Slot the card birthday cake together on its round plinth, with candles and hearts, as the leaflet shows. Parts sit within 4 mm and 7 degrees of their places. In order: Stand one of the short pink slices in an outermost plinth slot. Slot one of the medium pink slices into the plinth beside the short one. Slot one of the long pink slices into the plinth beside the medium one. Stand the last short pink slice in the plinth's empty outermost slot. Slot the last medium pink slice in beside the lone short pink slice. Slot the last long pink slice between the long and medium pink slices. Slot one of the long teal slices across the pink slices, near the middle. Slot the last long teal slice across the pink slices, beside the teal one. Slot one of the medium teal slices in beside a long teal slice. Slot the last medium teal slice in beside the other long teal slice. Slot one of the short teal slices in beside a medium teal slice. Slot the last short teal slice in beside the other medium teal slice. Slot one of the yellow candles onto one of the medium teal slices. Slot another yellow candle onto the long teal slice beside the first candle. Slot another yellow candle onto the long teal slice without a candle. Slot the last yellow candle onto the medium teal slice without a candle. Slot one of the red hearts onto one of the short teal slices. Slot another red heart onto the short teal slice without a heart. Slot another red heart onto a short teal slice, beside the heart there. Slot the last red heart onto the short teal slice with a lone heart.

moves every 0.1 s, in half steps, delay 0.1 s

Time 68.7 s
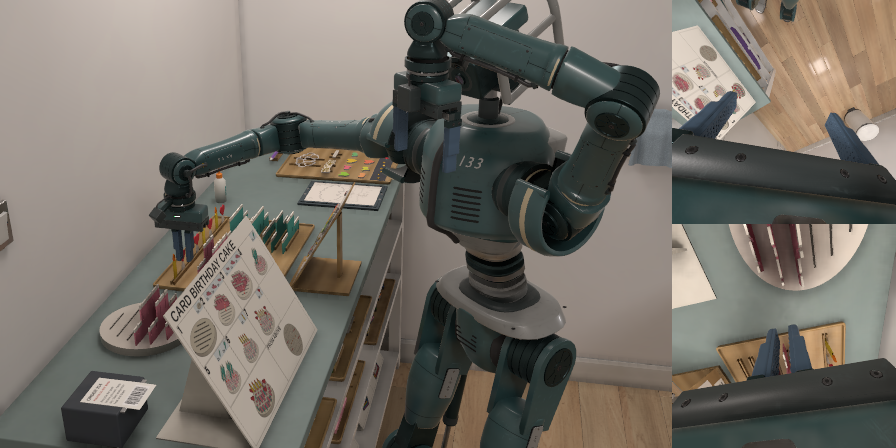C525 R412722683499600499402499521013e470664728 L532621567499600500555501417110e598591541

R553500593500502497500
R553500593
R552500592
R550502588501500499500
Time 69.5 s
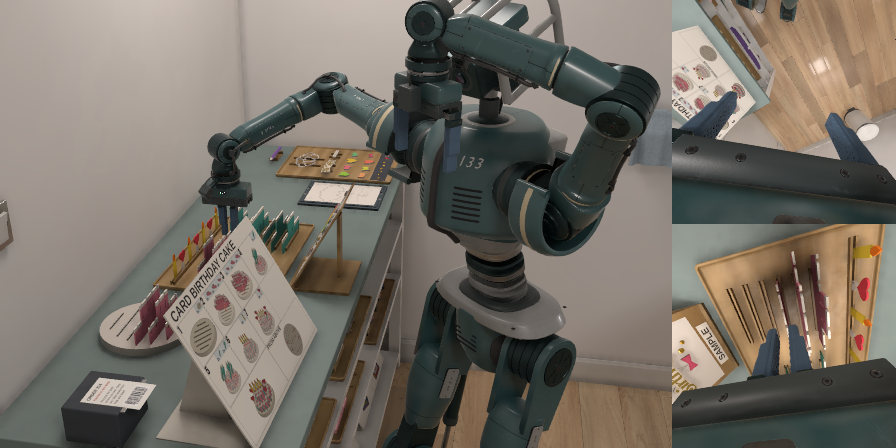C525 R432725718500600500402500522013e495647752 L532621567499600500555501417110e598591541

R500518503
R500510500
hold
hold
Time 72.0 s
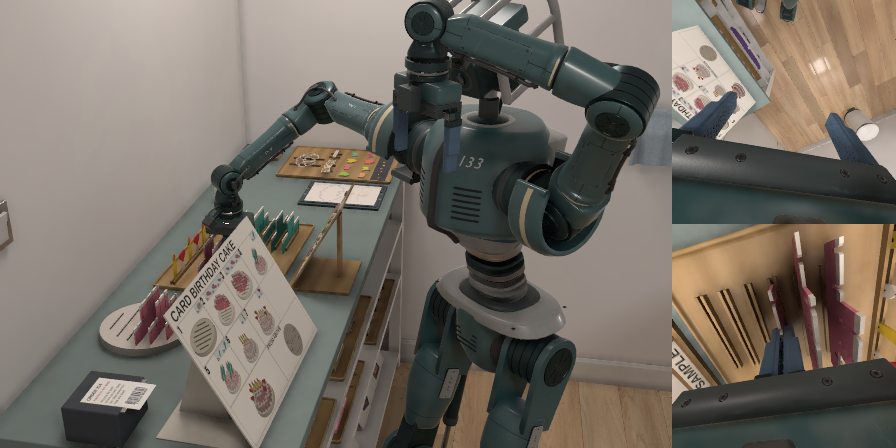C525 R432745719500600500403500522002e490652749 L532621567499600500555501417110e598591541

hold
R500484500
R500466500
R500444500
R500426500
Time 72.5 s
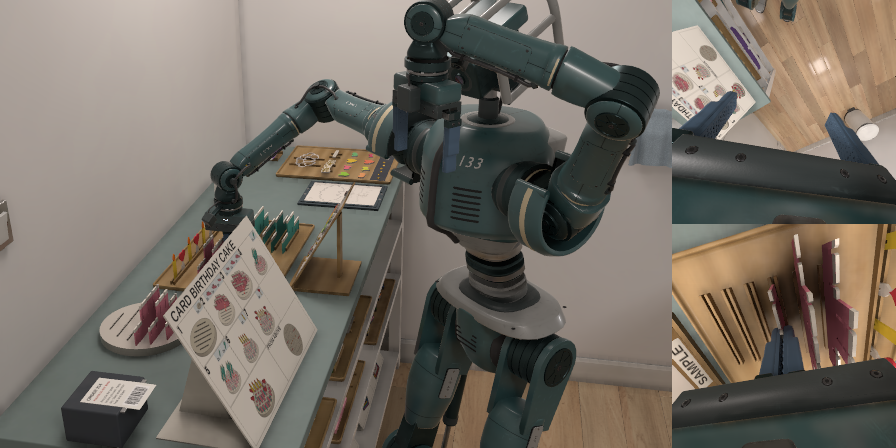C525 R432741719500600499403500522002e491651750 L532621567499600500555500417110e598591541

R499408499
R496402504500502500500e523486513
R481420518500512500500
R467448534500522500500
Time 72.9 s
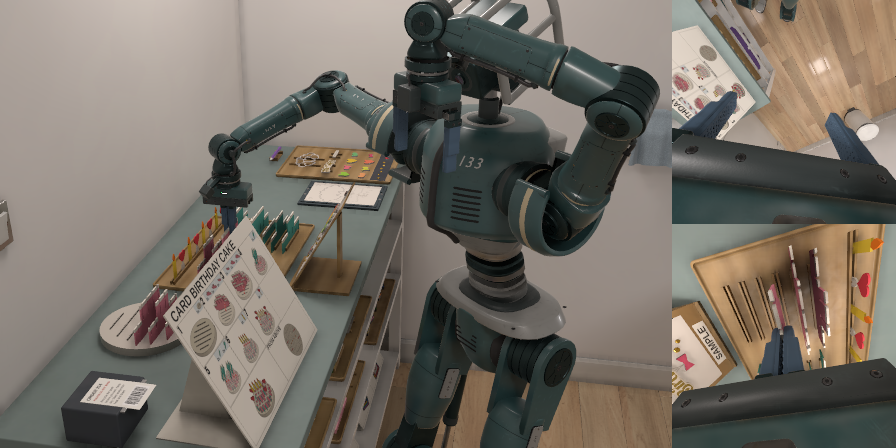C525 R431723719499600500403500523002e496646753 L532621567499600500555500417110e598591541

R452476548500530500500
R442492556500534500500
R444500557500534500500
R449500551501532501500
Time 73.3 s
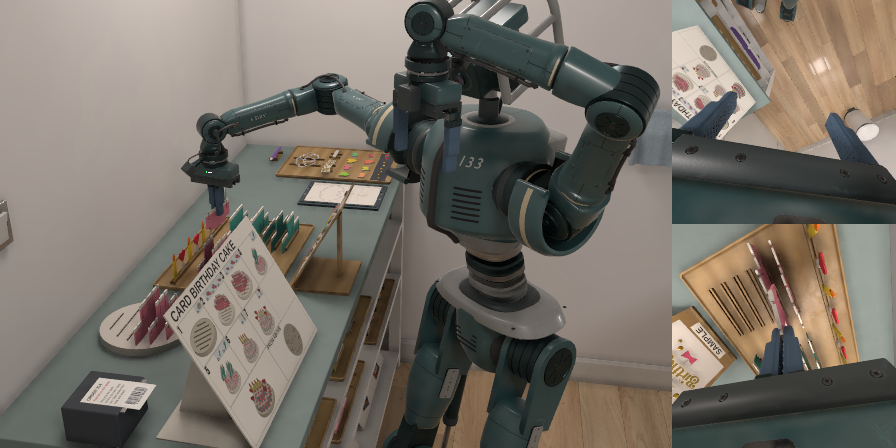C525 R422715729500600499409500542002e493648751 L532621567499600500555501417110e598591541

R460500539501526501500
R473500527501518501500
R487502515
hold
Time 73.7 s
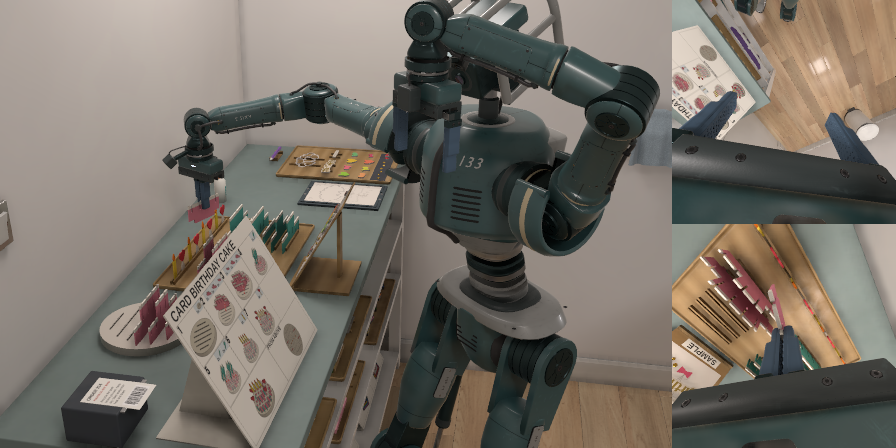C525 R413715737500600499419500559002e488652748 L532621567499600500555501417110e598591541

hold
hold
B500500504
B501501515
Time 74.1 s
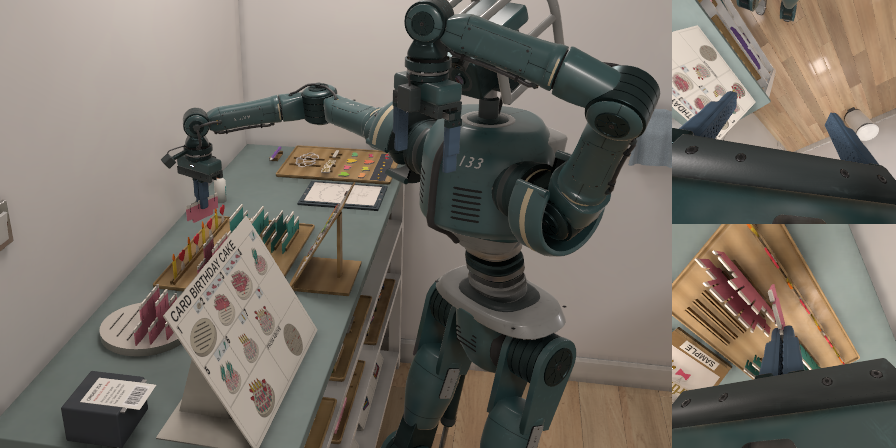C525 R413716738499600500420500559002e487652747 L532621567499600500555501417110e598591541

B502501530
R500498497 B503502545
B504503558
B504503566
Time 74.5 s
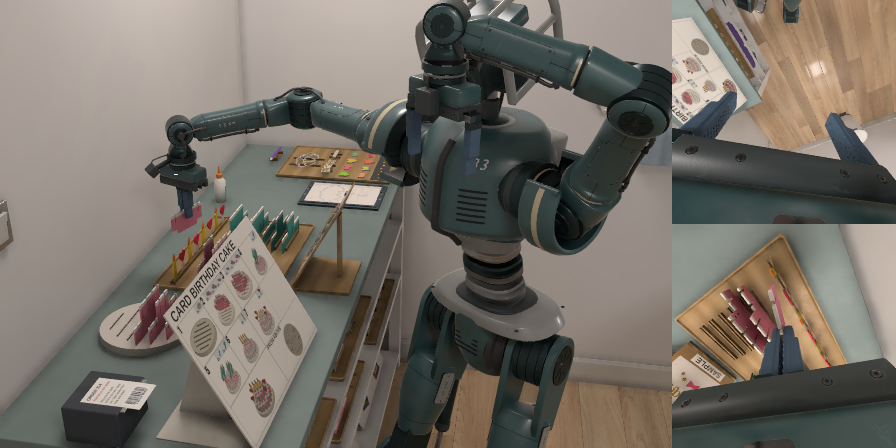C525 R403716719500600499414500551002e479652739 L539621562499600500564500423110e606591543

B504503570
B504503569
B504503565
B504503557
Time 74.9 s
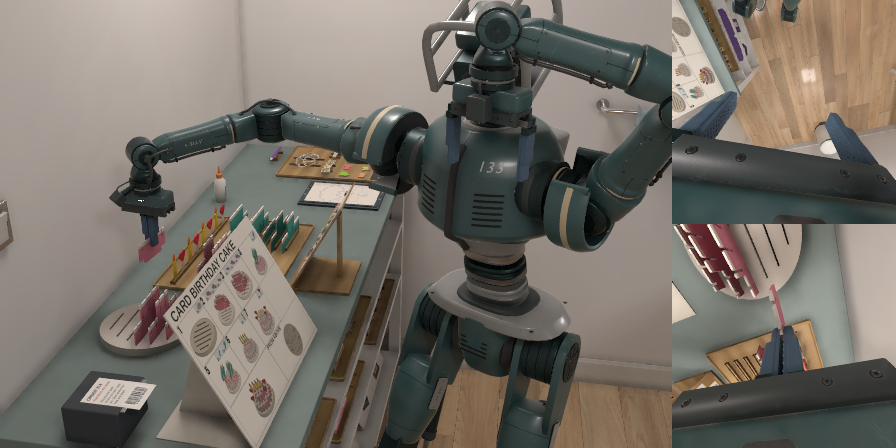C525 R391715680500600499405500532002e461652715 L556621554499600500578501438110e625591549

B503502546
B502502532
B501501516
hold
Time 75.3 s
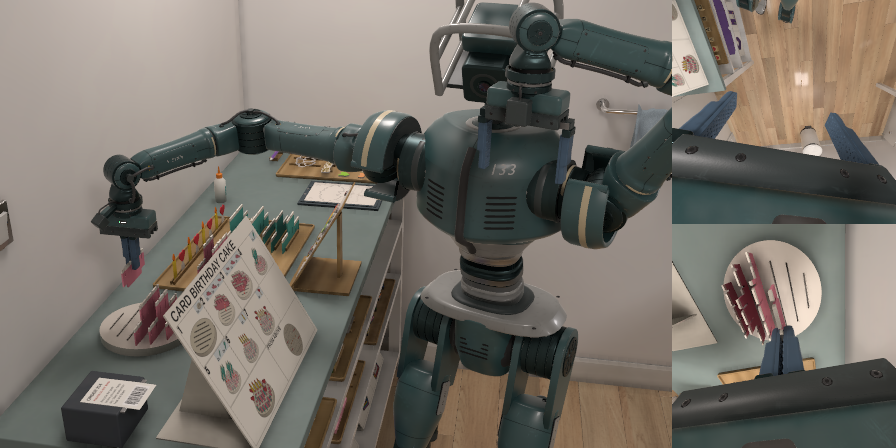C525 R387715655500600500402500520002e451652697 L567621551499600500585501448110e638591555

hold
hold
hold
hold
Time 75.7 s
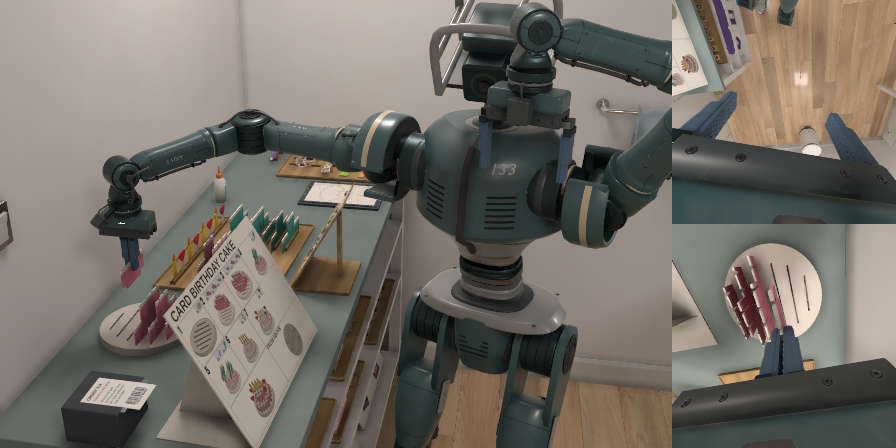C525 R387715656500600499402500520002e451652696 L567621551499600499585500448110e638591556

R479500502
R456504504
R442524503
R443546505
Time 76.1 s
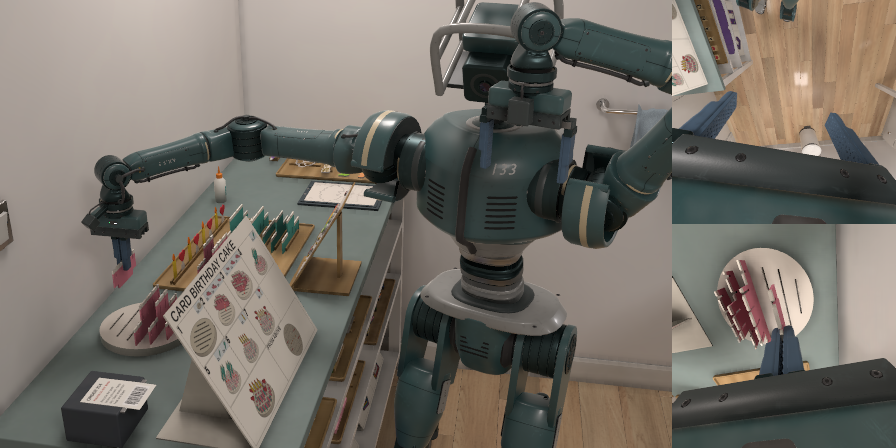C525 R381716656500600499402500520002e449655692 L567621551499600499585501448110e638591556

R464564502
R486574502
R499562503
R501542502
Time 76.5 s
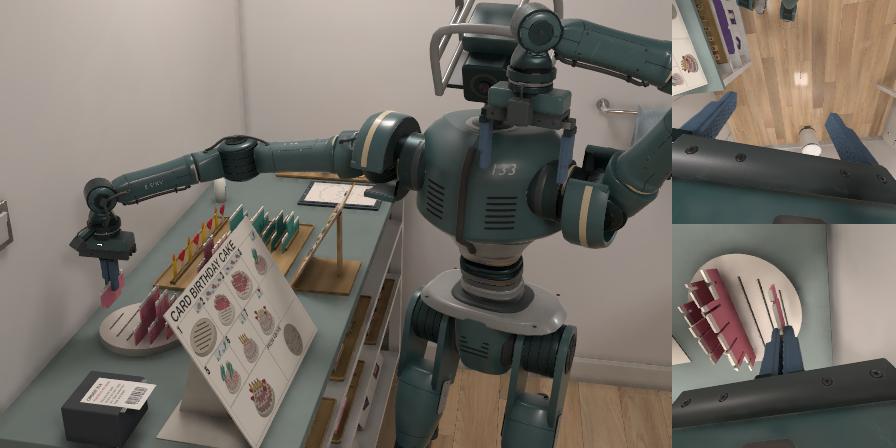C525 R375730657500600499402500520002e445662681 L567621551499600499585501448110e638591556

R500522500500500500500
R499512498
R500510500
R500510500
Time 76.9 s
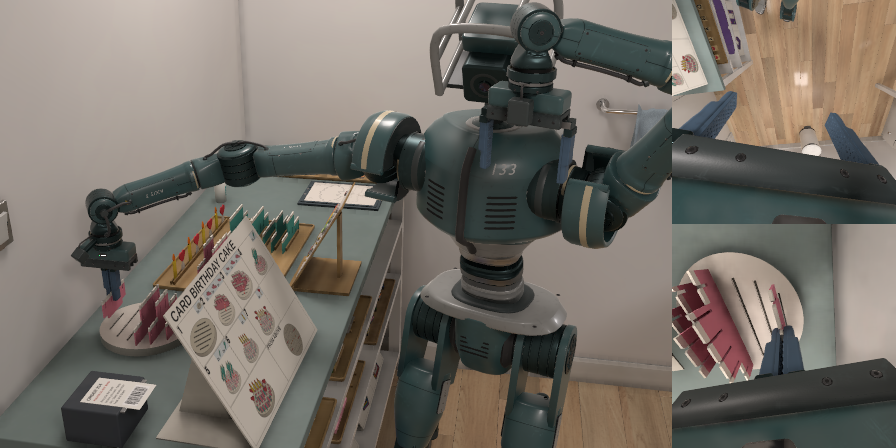C525 R375735657500600499402500520002e445665679 L567621551499600499585501448110e638591556

hold
hold
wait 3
R501500502
hold
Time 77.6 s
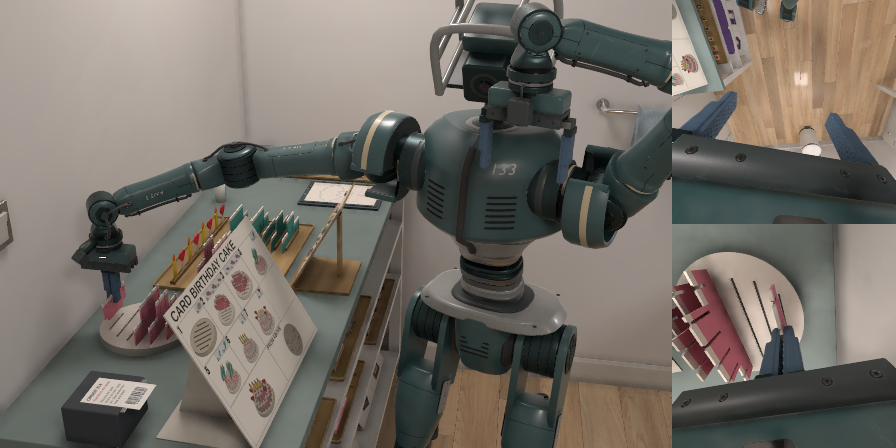C525 R375736657500600499402500520002e445665679 L567621551499600499585500448110e638591556

hold
hold
R500510500
R499520498
R499524498
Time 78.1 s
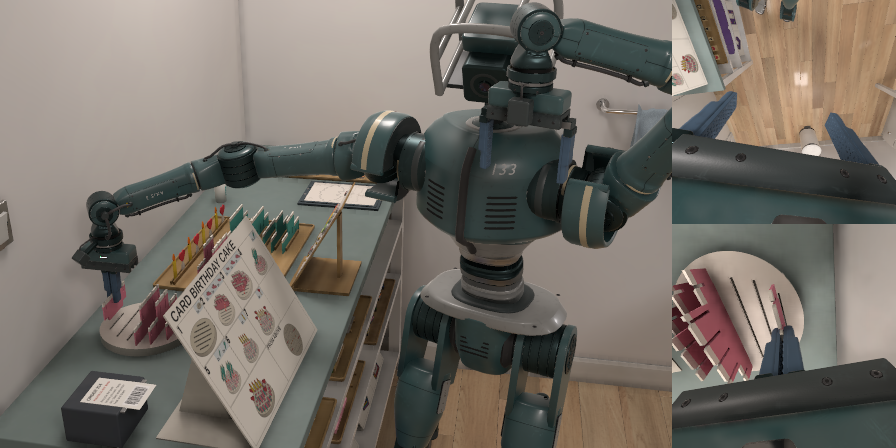C525 R375736657500600499402500520002e445665679 L567621551499600499585500448110e638591556

R498522501
R500520500
R500518500
R500518500
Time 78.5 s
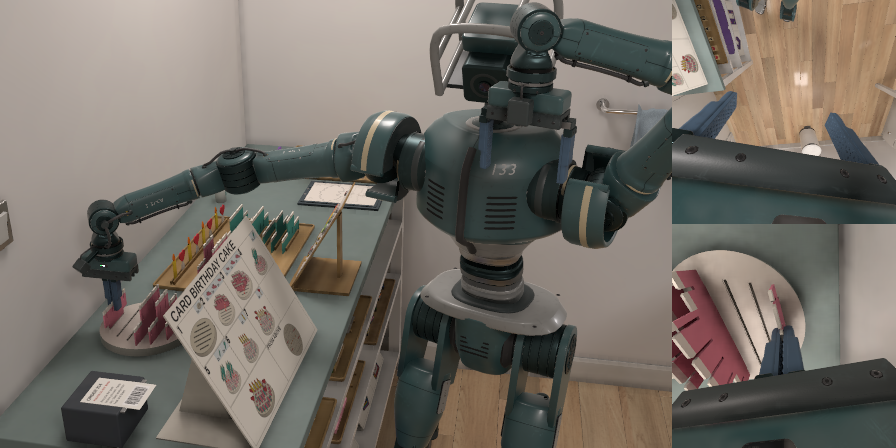C525 R375742657500600499402500520002e445668676 L567621551499600499585500448110e638591556

R500516500
hold
R500504500
hold
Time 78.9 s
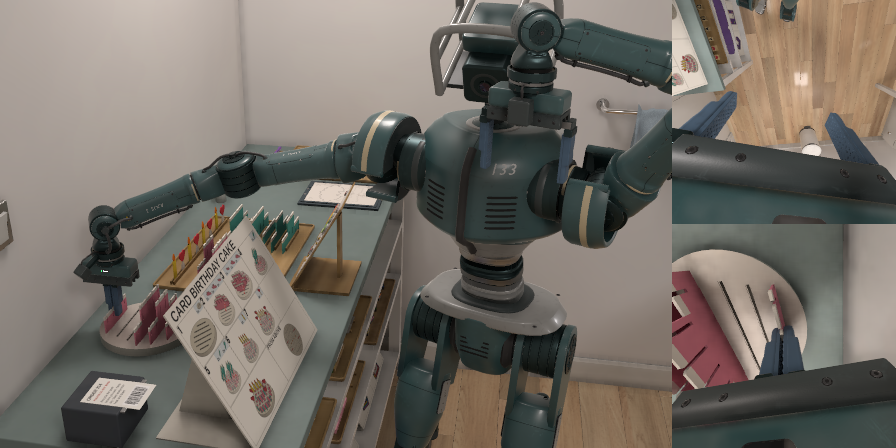C525 R375744657500600499402500520002e445669675 L568621551499600499585501448110e638591556

hold
R500500500
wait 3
R500502500500500500511
hold
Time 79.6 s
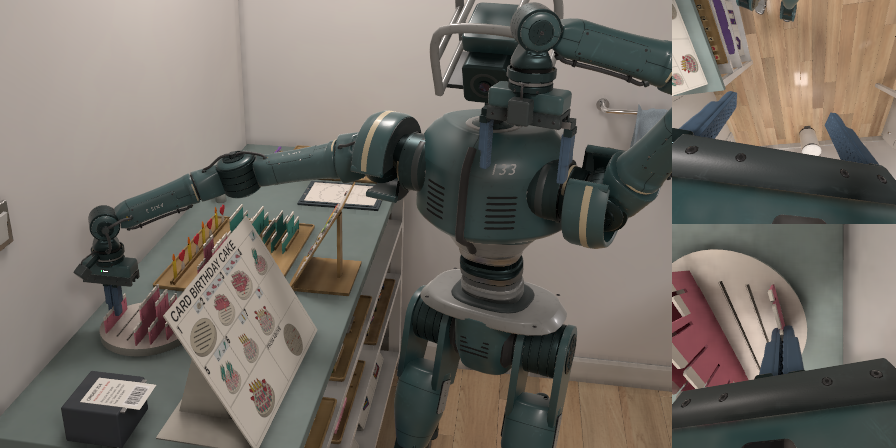C525 R375744657500600499402500520002e445669675 L567621551499600499585501448110e638591556

hold
hold
R500490500
R500468500
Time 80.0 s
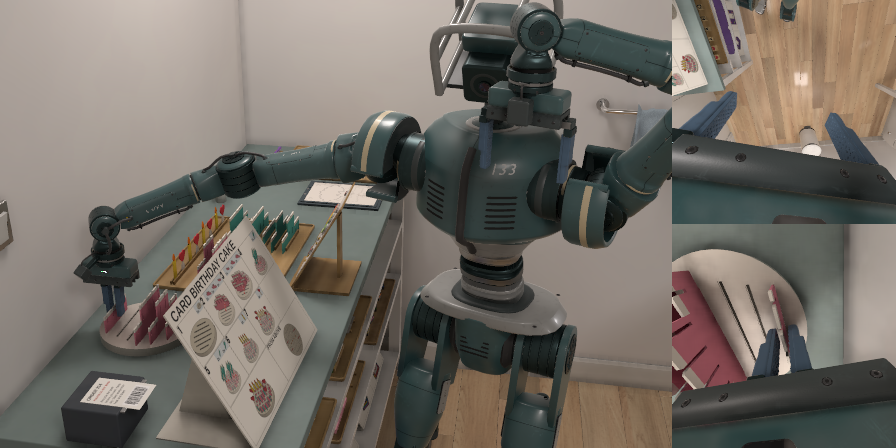C525 R375744657500600499402500520013e445669675 L567621551499600499585500448110e638591556

R499442503
R501416502
R506402508501500497500
R517398523
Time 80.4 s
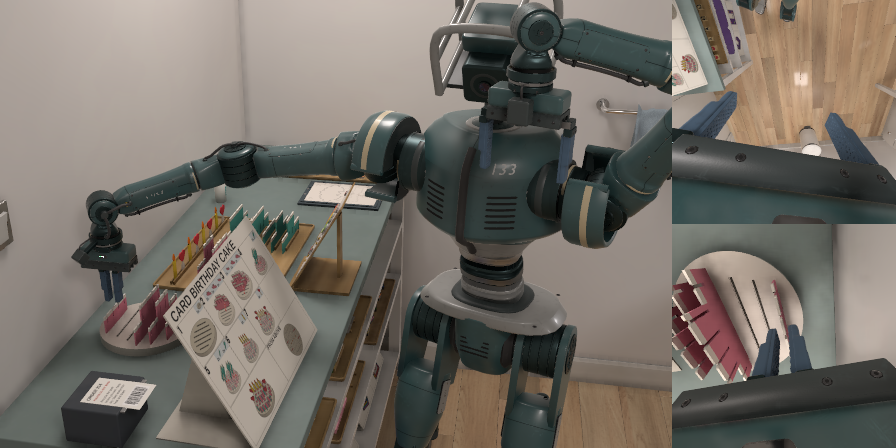C525 R375733657500600499402500520013e445664680 L567621551499600499585500448110e638591556

R525404539
R534410553500502500500
R538414558
R541416561
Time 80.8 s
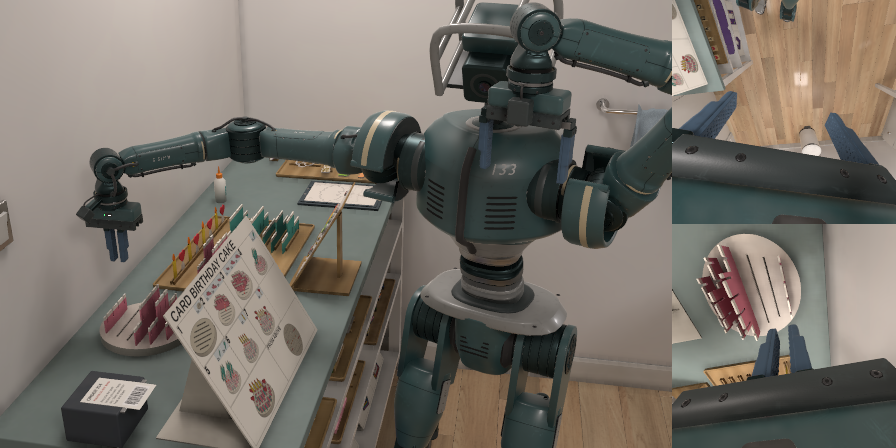C525 R380712665500600500402500520013e450654693 L567621551499600499585500448110e638591556

R542420562
R546426567
R549440575e550462557
R555464583499502498500e558468558
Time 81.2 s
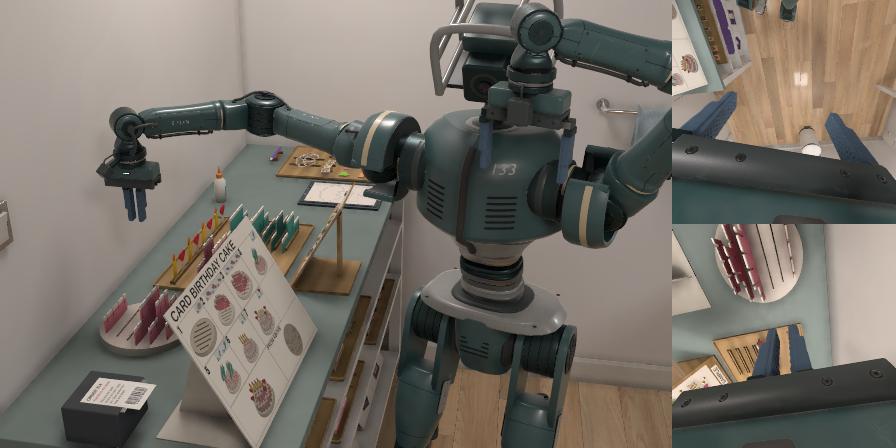C525 R389694679500600500402500521013e459644707 L567621551499600500585500448110e638591556

R557492587e566470557
R556522585e566478552
R554548579e560488544
R549568573e553498536
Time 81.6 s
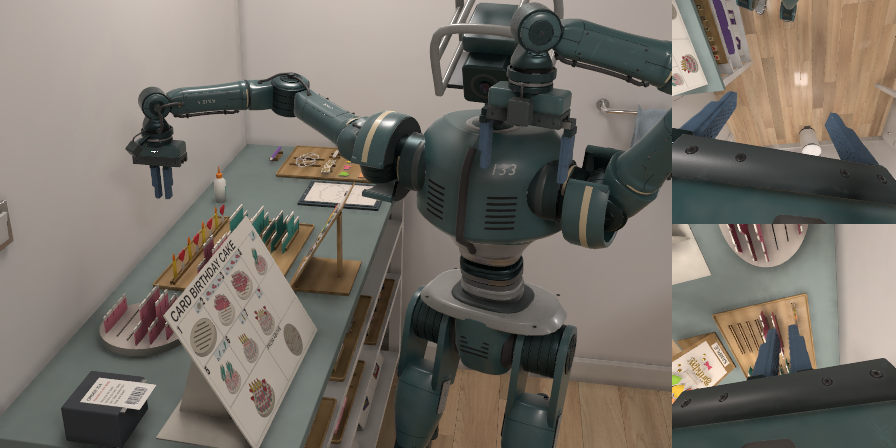C525 R401692697500600500402500521013e473638719 L567621551499600500585500448110e638591556

R544578566502502499500e545506529
R542582562e536510524
R541584561e533514521
R540582557e527514517
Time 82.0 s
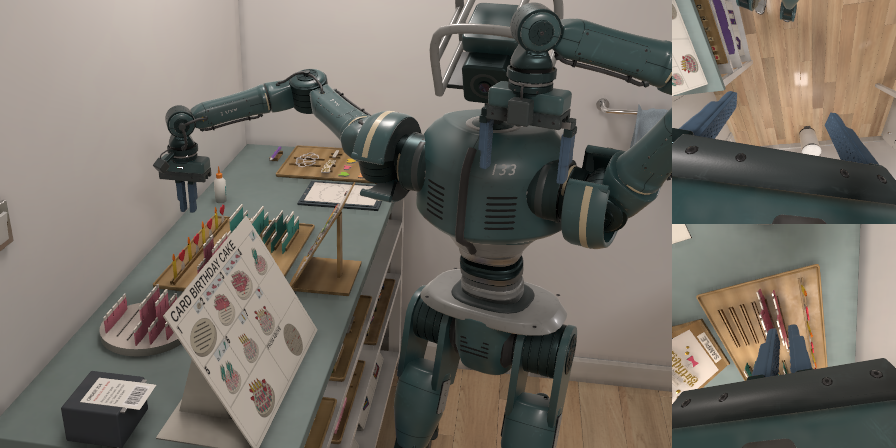C525 R410708711501600500402500522013e483638726 L567621551499600500585501448110e638591556

R534576549e516520513
R522564530
R510548513
R502530506
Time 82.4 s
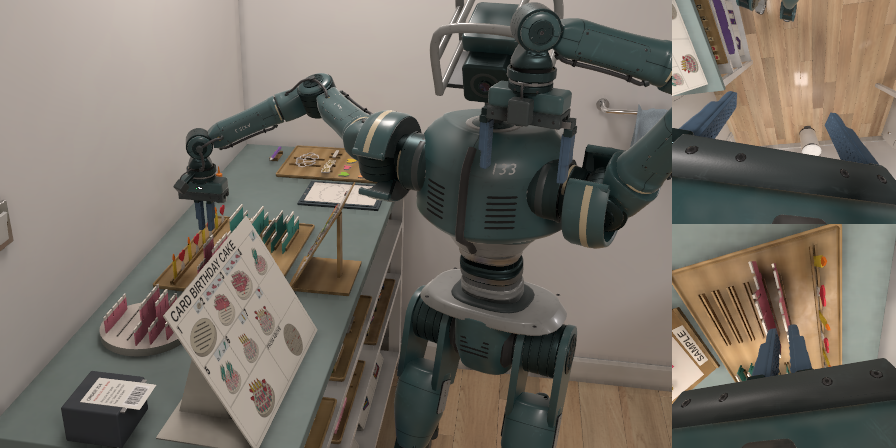C525 R417724721501600500403501522013e487642729 L567621551499600499585501448110e638591556

R499514503
R500504500
hold
hold
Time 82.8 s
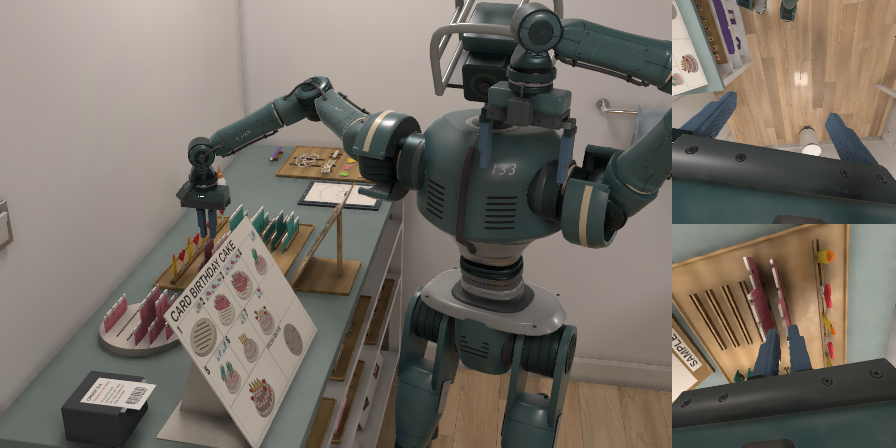C525 R418729722501600500402500522013e486643728 L567621551499600499585501448110e638591556

R498510501
R496520502498500501500
R496528500
R498532501
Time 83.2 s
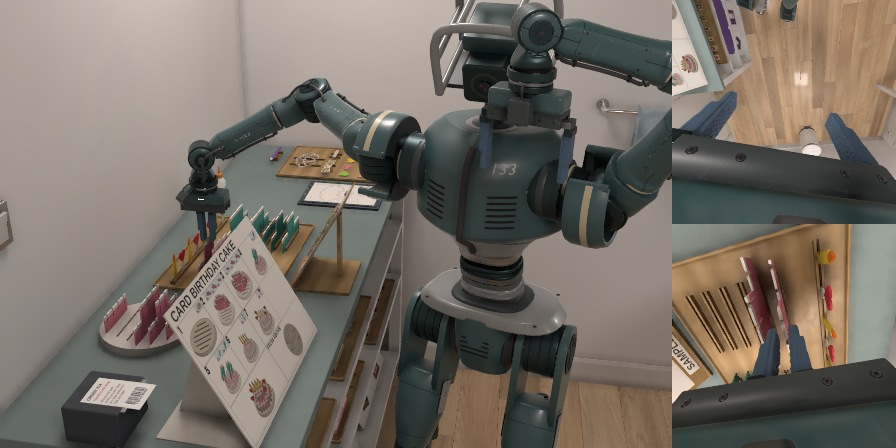C525 R417731722500600500403500522013e486644728 L567621551499600499585501448110e638591556

R500526500
R500516500
R500508500
hold
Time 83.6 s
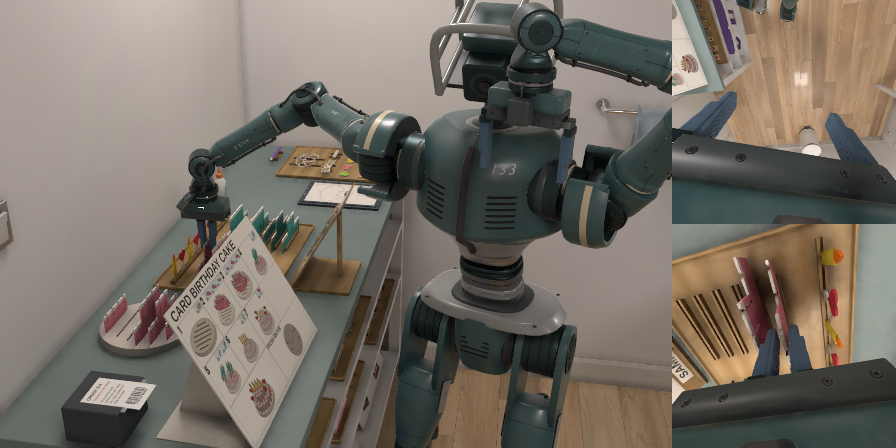C525 R417736722500600500402500522013e484646727 L567621551499600499585501448110e638591556

hold
R500500500500500500487
hold
hold
hold
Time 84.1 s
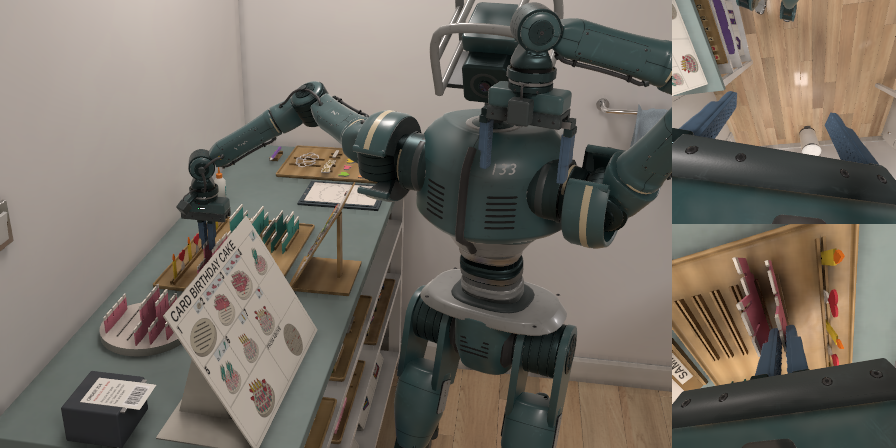C525 R417736722500600500403500522003e484646727 L567621551499600499585500448110e638591556

hold
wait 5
R502500499
hold
hold
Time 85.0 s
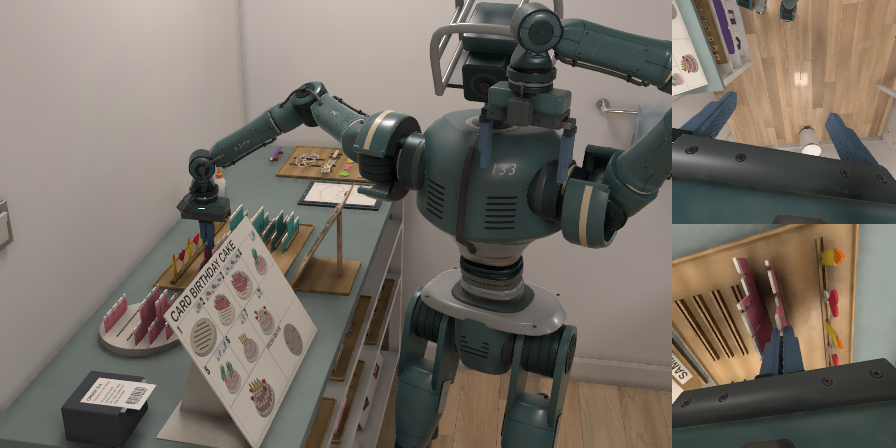C525 R417736722500600500403500522002e484646727 L567621551499600499585500448110e638591556

R500484500
R500464500
R499438498e520480507
R499418498e523478508
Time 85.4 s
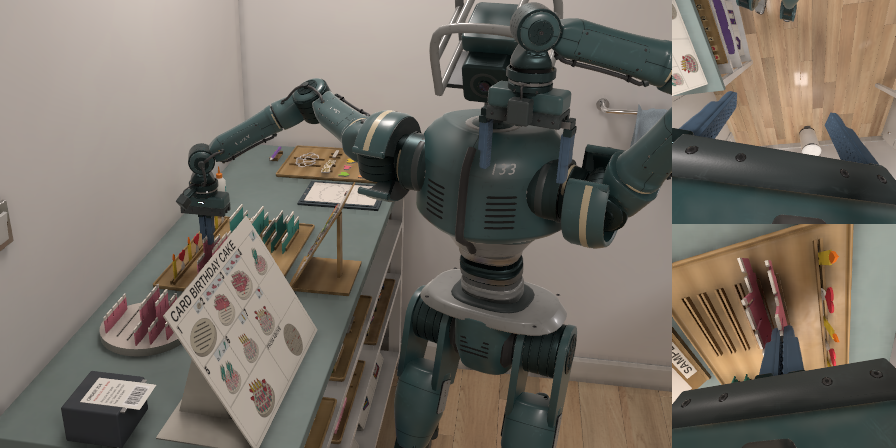C525 R417729722500600500403500522002e486644728 L567621551499600499585500448110e638591556

R498404494e519472505
R491402484e513466499
R474426455e485480489
R459458424
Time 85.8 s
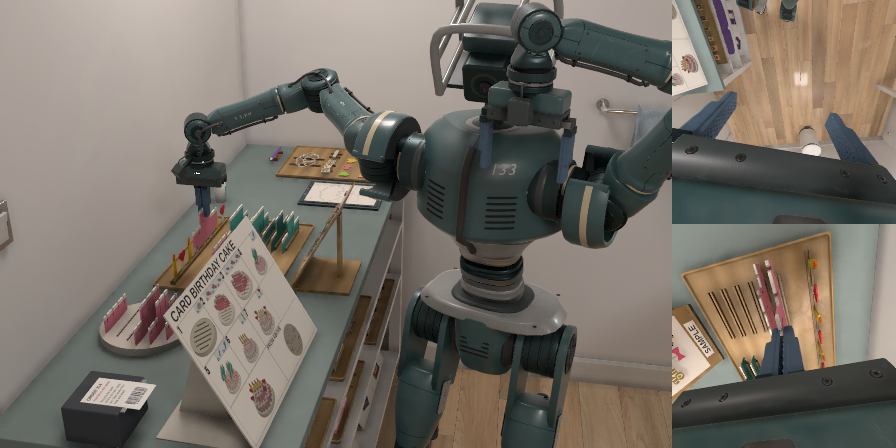C525 R416711720500600500403500522002e489639729 L568621551499600499585500448110e638591556

R449484407
R447496403
R447500401500498500500
R447502401e433524455
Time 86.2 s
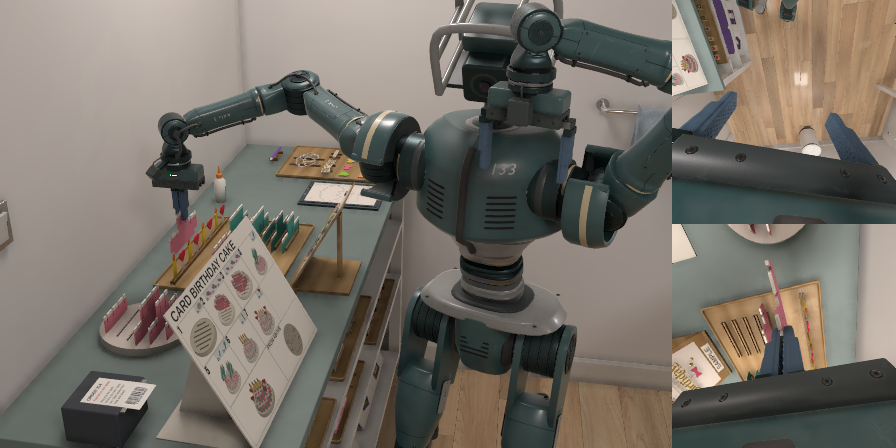C525 R405707700501600500402501522002e478638723 L567621551499600499585500448110e638591556

R447502401e436530451
R444500400e434532443
R447500401e436534438
R447502403500498500500e442538431
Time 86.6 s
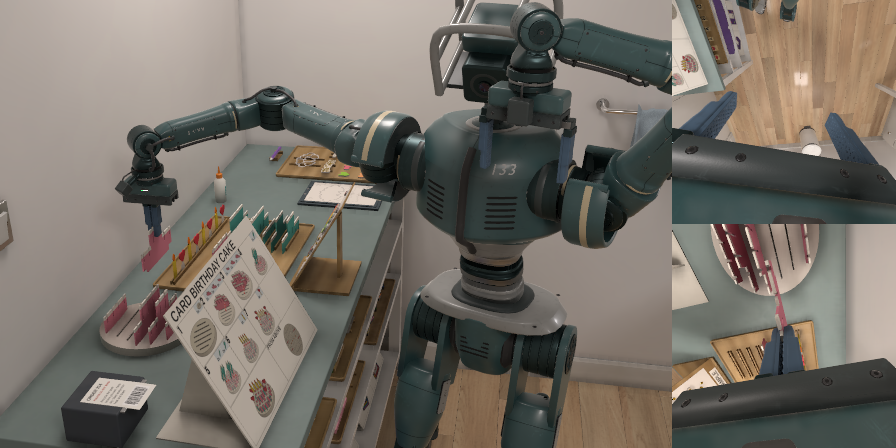C525 R392708676501600500402501521002e460646708 L567621551499600499585500448110e638591556

R447508403
R452522409
R465550433
R479574461499498503500
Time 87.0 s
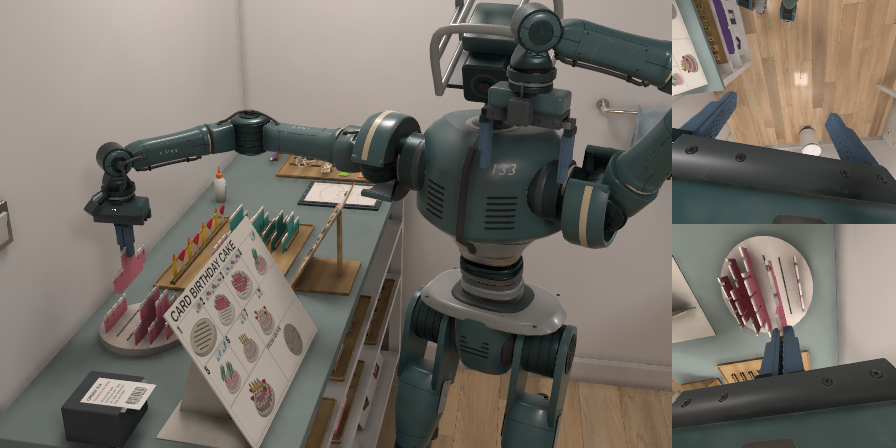C525 R383711658502600499402502521002e451653695 L567621551499600499585501448110e638591556

R490574487
R497558499
R500534500
R500518500
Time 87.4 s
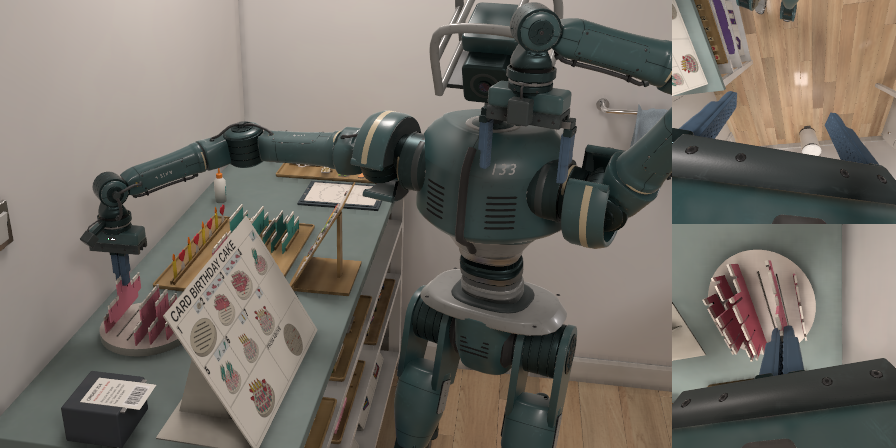C525 R382726655501600499402501520002e448657689 L567621551499600499585500448110e638591556

R500510500
R500508500
hold
R500502500
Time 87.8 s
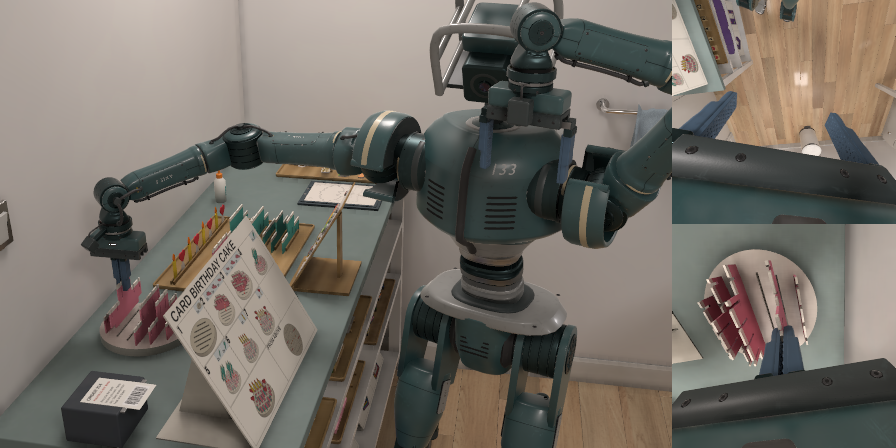C525 R382727655501600499402501520002e448658688 L567621551499600499585500448110e638591556

hold
hold
R501510502
R502520504
R501522502
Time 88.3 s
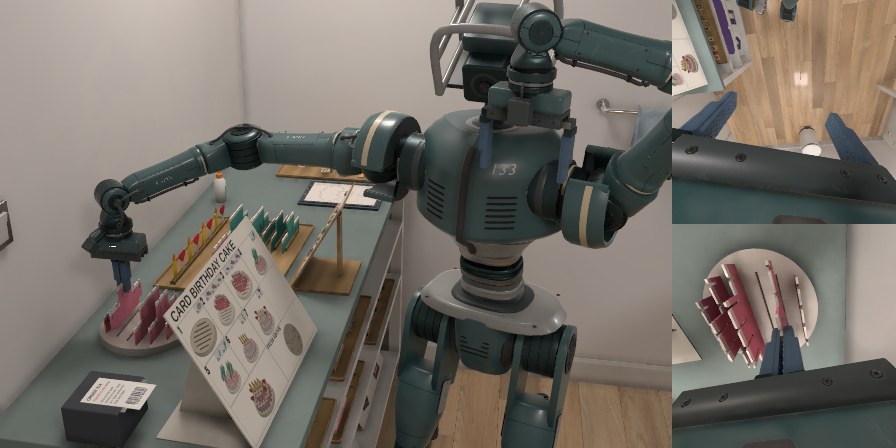C525 R382730655501600499402501520002e448658688 L567621551499600499585501448110e638591556

R501520502501502502500
R500520500
R500518500500500500500
R500518500
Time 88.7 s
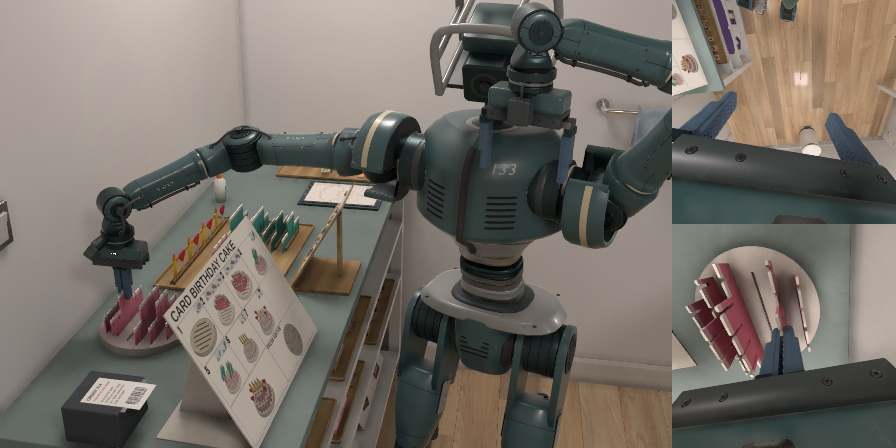C525 R382733655500600500402500521002e447659688 L568621551499600499585501448110e638591556

R500522500
R499518503
R501504502
hold
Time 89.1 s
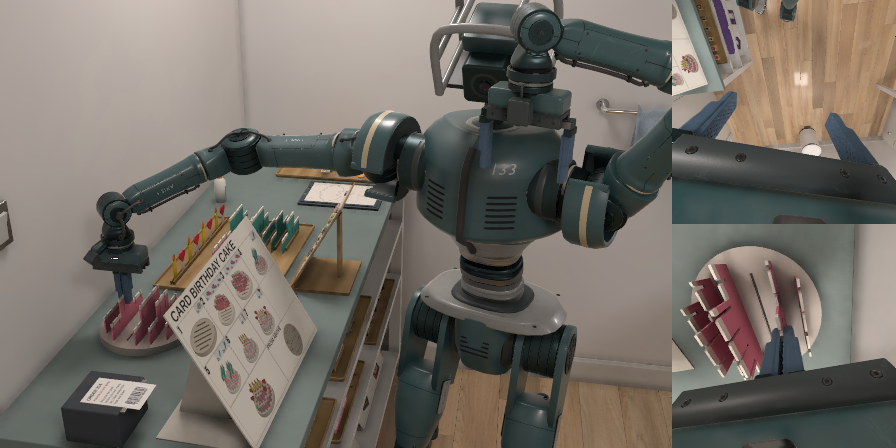C525 R382735655500600499402500520002e447660687 L568621551499600499585501448110e638591556

hold
R498502501500500500500
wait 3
R500500500
hold
hold
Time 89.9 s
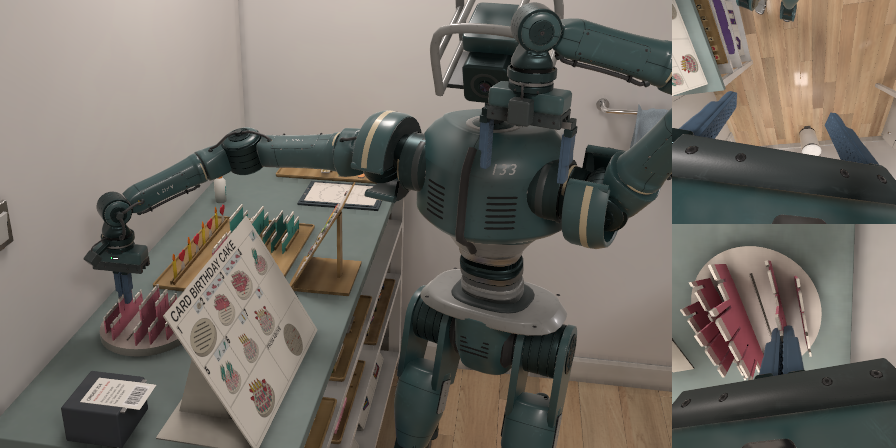C525 R382735655500600499402500520002e447660687 L567621551499600499585501448110e638591556

hold
R500500500500500500511
hold
hold
hold
